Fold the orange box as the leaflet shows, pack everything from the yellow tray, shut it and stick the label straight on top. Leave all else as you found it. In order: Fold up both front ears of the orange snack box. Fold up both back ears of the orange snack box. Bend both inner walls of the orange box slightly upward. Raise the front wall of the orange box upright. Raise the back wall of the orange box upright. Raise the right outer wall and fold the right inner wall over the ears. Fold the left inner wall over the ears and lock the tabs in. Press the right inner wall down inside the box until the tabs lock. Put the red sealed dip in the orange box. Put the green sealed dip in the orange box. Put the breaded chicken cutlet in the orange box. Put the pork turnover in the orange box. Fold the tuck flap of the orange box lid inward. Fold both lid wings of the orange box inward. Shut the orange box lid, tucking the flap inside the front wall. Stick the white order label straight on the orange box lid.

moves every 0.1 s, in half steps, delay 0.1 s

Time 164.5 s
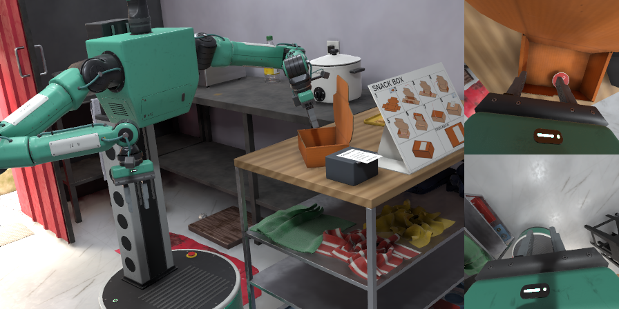C518 R421648595503599489407498464034e327597589 L563631712526596500502500400063e553585801

L522498599
L524498600
L534496597
L546494593
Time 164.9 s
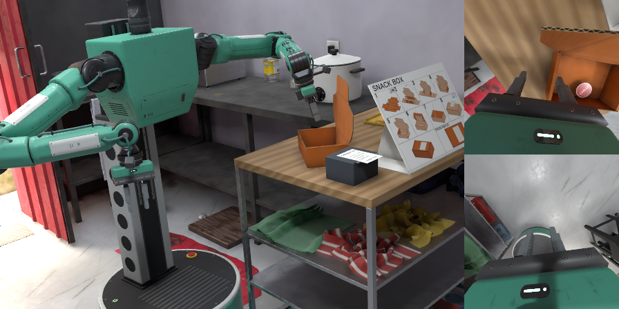C518 R421649595503599489407498464034e327597589 L568631734526596500502500400063e542573823

L561494582
L571494570
L584494554
L592494542
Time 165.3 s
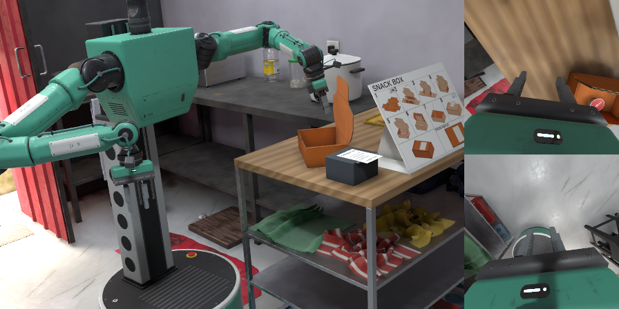C518 R421649595503599489407498464034e327597589 L582629751526597501502500400063e532563834

L597498531
L598502522499502497500
L601504515
L600508509
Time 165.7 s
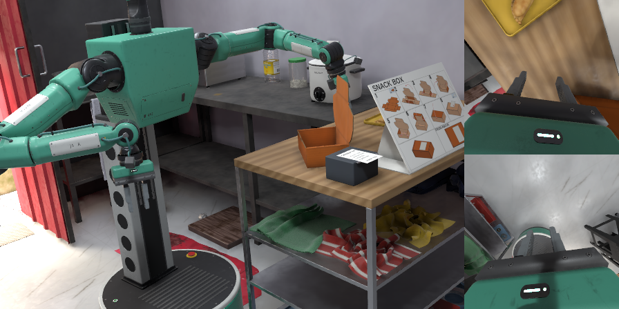C518 R421649595503599489407498464034e327597589 L603630757526597500501500400063e534564833

L600510505
L603512501e541536446
L601512500501502498500e544530438
L602510499e544530431
